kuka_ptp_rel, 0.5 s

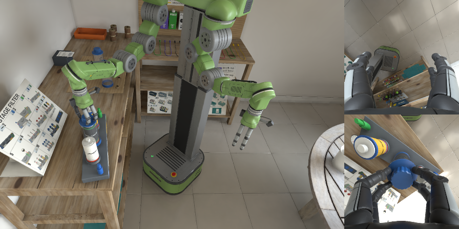R joints -12 37 29 47 61 -149 -18, 633 -76 218, 0 0 -100, -3 100 0, 43, tips 18 -30 147, 18 29 146, -18 30 147, -18 -30 147. L joints 73 -43 96 65 105 165 -137, 180 511 221, 0 0 -100, 98 20 0, 126, tips 18 74 147, 18 -74 147, -18 -74 147, -18 74 147. Torso joints 830. Base. Camera 947 687 965, -57 -46 -68, -68 73 8

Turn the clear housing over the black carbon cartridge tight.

R: PTP_REL {A1 -0.12, A2 2.54, A3 -6.78, A4 5.77, A5 2.92, A6 -3.67, A7 -44.86}
R: GRIP(32.5)
R: SET_thumb({thumb_x 0.0, thumb_y 3.7, thumb_z -0.5})
R: SET_index({index_x 0.0, index_y -4.3, index_z -0.1})
R: SET_middle({middle_x 0.0, middle_y -5.4, middle_z -1.6})
R: SET_ring({ring_x 0.0, ring_y 4.1, ring_z -0.2})
